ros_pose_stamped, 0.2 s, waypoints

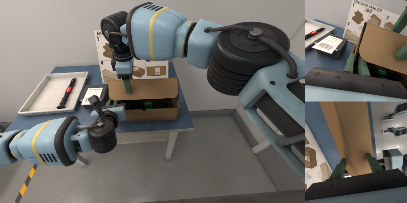R 588 63 192, 3 -1 -100, -100 1 -3, 62. L 563 140 124, 94 7 -32, 9 -99 6, 14. Base. Camera 193 -5 526, 66 -4 -75, -6 -100 0
right_pose: {position: {x: 0.5884, y: 0.0631, z: 0.1925}, orientation: {x: -0.703, y: 0.711, z: -0.013, w: 0.008}}
right_gripper: {position: 0.0624}
left_pose: {position: {x: 0.5628, y: 0.1399, z: 0.1237}, orientation: {x: -0.811, y: -0.055, z: -0.582, w: 0.005}}
left_gripper: {position: 0.0142}
base: {forward: 0.0000, left: 0.0000, turn_left: 0.000}

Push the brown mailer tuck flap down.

right_pose: {position: {x: 0.5902, y: 0.0620, z: 0.1897}, orientation: {x: -0.704, y: 0.710, z: -0.017, w: 0.010}}
right_gripper: {position: 0.0621}
left_pose: {position: {x: 0.5627, y: 0.1389, z: 0.1237}, orientation: {x: -0.811, y: -0.055, z: -0.582, w: 0.005}}
left_gripper: {position: 0.0141}
base: {forward: 0.0000, left: -0.0001, turn_left: 0.000}
